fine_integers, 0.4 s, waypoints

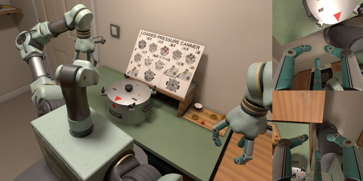R 293 -352 328, 0 0 -100, -93 36 0, 59, tips 0 -38 146, 32 19 146, -32 19 146. L 301 352 329, 0 0 -100, 24 -97 0, 41, tips 0 29 146, 25 -14 146, -25 -14 146. Base. Camera -172 -362 771, 63 53 -57, 66 -75 4
29327,-35205,32814,17695,-25919,-16,5896,0,-3757,14638,3236,1856,14616,-3232,1916,14618,30107,35191,32887,-31167,-3755,-71,4147,0,2894,14646,2498,-1404,14611,-2470,-1444,14648,0,0,0

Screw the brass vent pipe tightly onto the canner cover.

29368,-35199,32807,17657,-25935,41,5908,0,-3763,14647,3262,1881,14623,-3257,1941,14625,30155,35168,32883,-31172,-3761,-66,4186,0,2866,14636,2468,-1472,14594,-2467,-1449,14642,750,-985,1368
